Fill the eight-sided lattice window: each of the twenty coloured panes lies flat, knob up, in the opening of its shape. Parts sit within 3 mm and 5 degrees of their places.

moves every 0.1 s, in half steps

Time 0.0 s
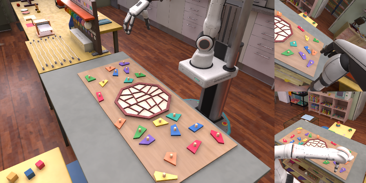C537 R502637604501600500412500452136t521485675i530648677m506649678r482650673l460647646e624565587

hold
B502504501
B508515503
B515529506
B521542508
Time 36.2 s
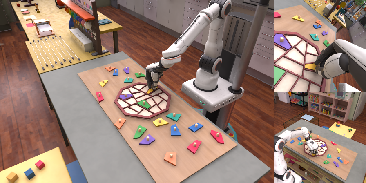C537 R523691511501600500452500588004t522553677i534577679m509578678r486558586l470557578e613586547

R502500502t500498500i500502500m500502500
Rt500498500i500503500m500503500
R500496502t500497500i500504500m500503500
R500490502t500492500i501513500m500508500r500500503l500499502
R500480502i499511500m500509500l500498504
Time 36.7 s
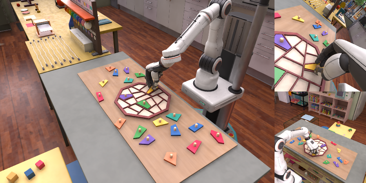C537 R523690511501600500452501588018t522546677i535587679m509585678r486558588l469556579e613586548

R499468504i499507500r500501504l501498504
R496462511500502500500i499500500r500500503l501500502
R488462528500508500500r500500503l501500502
R479466545500512500500l500500502
R470476570500516500500t499500500r500499502l500500502
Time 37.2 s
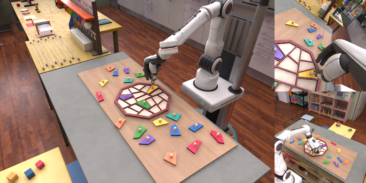C537 R519681518501600499458501591025t522543677i533589678m509590678r486558592l470555584e616586550

R461488588502520500500
R454500601502524500500r500499501
R451508607502528500500
R454516603502526500500
R458520592504524503500
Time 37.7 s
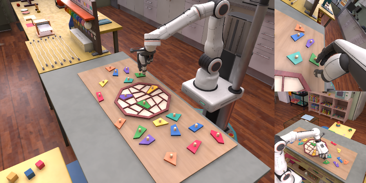C537 R508682545502600499480502598025t521543677i533589678m509590678r486557593l470555584e611586549

R468522571504518503500
R478520551504512501500
R488518530504508501500
R493512513
R499506506
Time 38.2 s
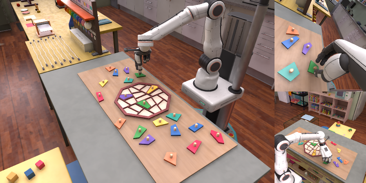C537 R503687554501600500488500599025t521543677i533589678m509590678r486557593l470555584e605587549

hold
hold
hold
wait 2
R502500498
hold
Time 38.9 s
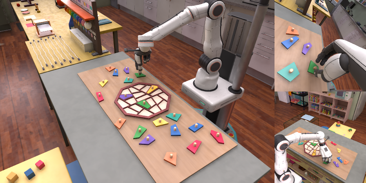C537 R503687554501600501488500599025t521543677i533589678m509590678r486557593l470555584e605587548

hold
hold
R500510500t500507500i500494500m500495500
R500520500
R500524500t500507500i500493500m500494500
R500520502t500506500i500493500m500494500
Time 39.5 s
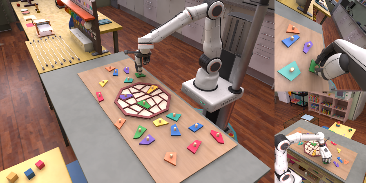C537 R503691554501600501488500599013t521550677i534583679m509585678r486557593l470555584e603587548

R502514502t500506500i500493500m500494500
R502508500t500506499i500493499m500494499
Rt500501499i500497499m500498499
Rt501505498i499497499m500498499r500500499l501500499
Rr500501496l501501497
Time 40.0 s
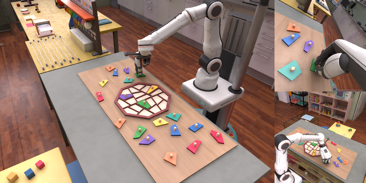C537 R503693554501600501488500599003t521554677i534577678m509579678r486557593l470555584e602588548

Rr500500496l501500496
Rr500500496l500500496
Rr500501497l500501497
hold
hold
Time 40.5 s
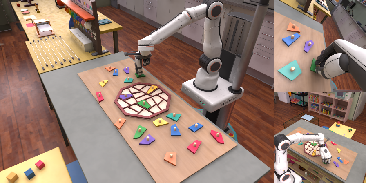C537 R503693554501600501488500599002t521554677i534577679m509579678r486558587l470557579e602588548

R500490502
R502480500r499500499
R502466500
R501458496500498500500
R499454484500492500500
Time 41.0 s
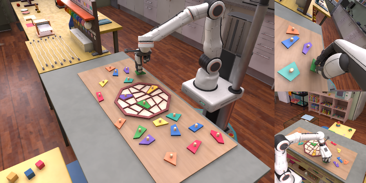C537 R503686554501600501487500599002t521554677i534577679m509579678r486558587l470557578e605587549

R502458470500486500500
R502470449500476500500
R499482429500468500500
R498492412500460502500
R500496406498454502500
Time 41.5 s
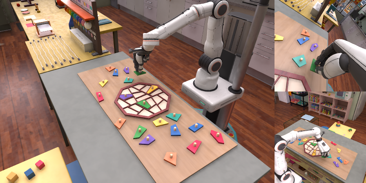C537 R503680539500600501464499593002t521554677i534577679m509579678r486558587l470557578e610586549

R501502411498456500500
R500506423498462500500
R499516439496472501500
R499520461496482501500
R499524482498490502500
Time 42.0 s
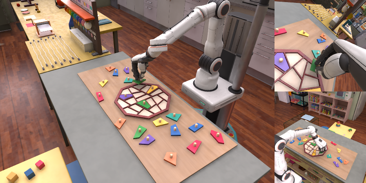C537 R502682520500600501437499578002t521554677i534577679m509579678r486558587l470557578e611586548

R501524494498496502500
R502520500498498500500
R500514502
hold
R502502500
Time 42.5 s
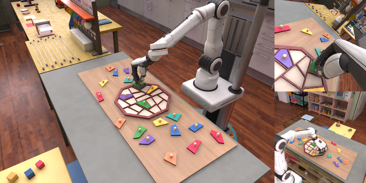C537 R502687519500600500435500576002t521554677i534577679m509579678r486558587l470557578e610587547

hold
hold
R500502500500496500500
R500506500500492500500
R502510500
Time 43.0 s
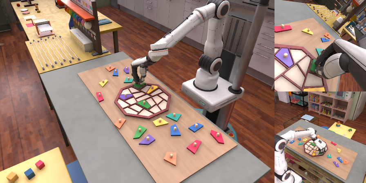C537 R502688518500600500433500574002t521554677i534577679m509579678r486558587l470557578e610586547

R502510500
R500510500
R500508500
Rt500504499
R502500502
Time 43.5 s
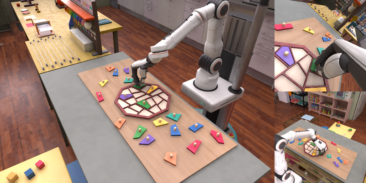C537 R502691518500600500433500574002t521554677i534577679m509579678r486558587l470557578e610587547

hold
hold
R500500500t500503499m500499499
Rt500501500i500499500m500499500
Rt500499500i500501500m500501500
Rt500499500i500502500m500502500
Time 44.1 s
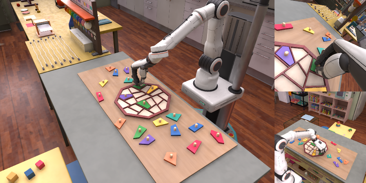C537 R502691518500600500432500574004t521553677i534577679m509579678r486558587l470557578e610587547

Rt500498500i500502500m500502500
R502496502t500497500i500503500m500503500
R502488502t500494500i500507500m500506500r500500501l500500501
R500480502t500492500i500511500m500509500r500500503l500500502
R497470504i500508499m500506500r500498504
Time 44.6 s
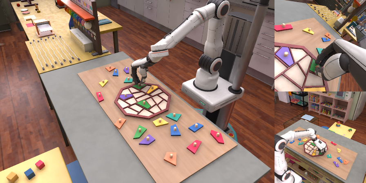C537 R502689518500600500432500574018t521547677i534586679m509587678r486558588l469557579e610586547

R494462509r500499504l500500502
R482458521500502500500r500500503l500500502
R469466537500504500500r500500503l500500502
R451478556500506500500r500500502l501500502
R436488571500506500500l501499501
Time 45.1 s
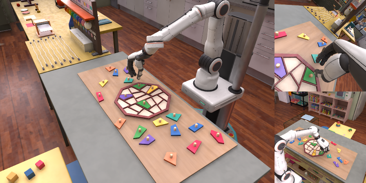C537 R495680526500600500434500575024t521544677i534589678m509589678r486557593l469557583e610586548

R428496580500508500500l501499501
R422500587500510502500l501499501
R420504591502510502500
R418508590502508502500
R425516581502508502500l500500501
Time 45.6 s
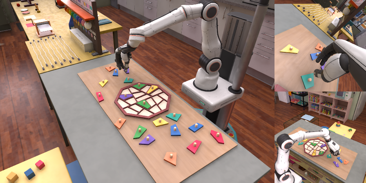C537 R475680549501600499440501580024t521544677i534590678m509589678r486557594l470556584e595589547

R433522575502508502500
R448524557502506502500
R464522540502504502500
R479516523
R492512511
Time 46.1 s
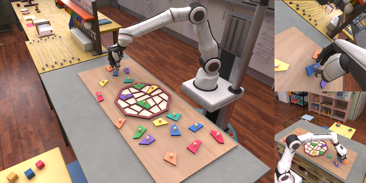C537 R462686563502600499444502583024t521544677i534590678m509589678r486557594l470556585e582594549

R498504502
R502500500502502502500
hold
hold
R502510498t500504500i500498500m500497500
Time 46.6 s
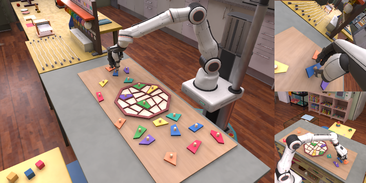C537 R461687563501600500445500584024t521544677i534590678m509589678r486557594l470556585e582594549

R502520498t500506500i500496500m500495500
R502526498i500496500m500495500
R502522500t500505500i500496500m500495500
R502514500t500505500i500496500m500495500
R502506500t500505500i500496500m500495500
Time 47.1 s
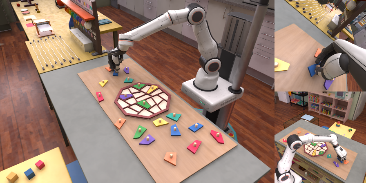C537 R461693563501600500445500583010t521551677i534584678m509582678r486557594l470556585e581595548

Rt500505500i500495500m500495500
Rt500505500i500495500m500495500
Rt500501500i500498500m500499500
Rt501504498i499499499m500498498r500500499l501500499
Rt501505498r500501496l501500496
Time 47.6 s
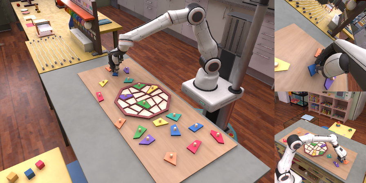C537 R461693563501600500445500584003t521554677i534580678m509578678r486557594l470556585e581595548

Rr500500496
Rt500504499m500499500r500500496l500500496
Rt500503499r500501497l500501497
R502490500
R502478500r500502498
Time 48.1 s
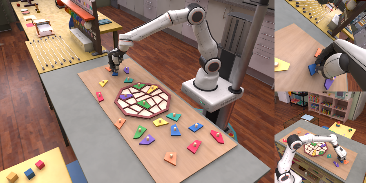C537 R461693563501600500445500583003t522555677i534581678m509578678r486557588l470557579e581595548

R502464500500498502500
R505456497500496500500
R514454490500490500500
R524456482500480500500
R541468469500466500500
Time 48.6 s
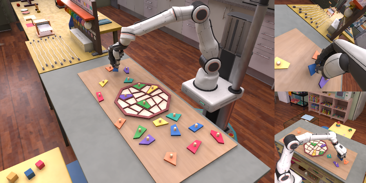C537 R464682561500600500438500579003t522555677i534581678m509578678r486559587l470557578e588592549

R551480457500452500500
R565490445500440500500
R575494439500432502500
R575498439500434502500
R568498444498438500500
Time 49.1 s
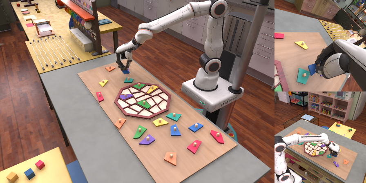C537 R479679548499600501408499540003t522555677i534581678m509578678r486559587l470557578e612586552

R563500447496440497500
R560498450496444499500
R558498452496446499500
R556498452496446499500
R556500452496446497500
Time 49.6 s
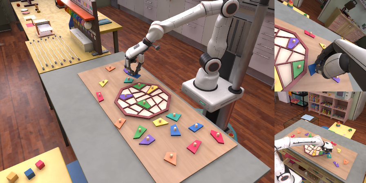C537 R495679534499600501401499487003t522555677i534581678m509578678r486559587l470557578e627586554

R556500452496448497500
R559500448496444497500
R564500443496440497500
R567498439496436497500
R574500435496430497500t499503499r500500499
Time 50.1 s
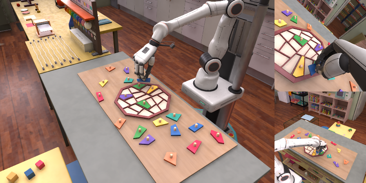C537 R513680518498600501425500434003t522555677i534581678m509578678r486559587l470557578e634587554

R571502438496432497500
R563504445496440497500
R549510458497454495500
R532520471497468495500
R519526483497480495500
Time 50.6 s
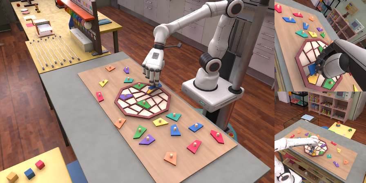C537 R528682505498600500465499406003t521555677i534581678m509578678r486559586l470557578e632587555

R510526492
R502522498498498498500
R500518500
R500510502
hold
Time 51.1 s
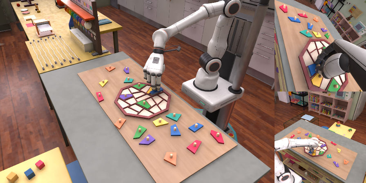C537 R529687504500600499469499405003t521555677i534581678m509578678r486559586l470557578e629586554

hold
hold
R500500502500498500500
R499502504500496500500
R499504504
R502508502
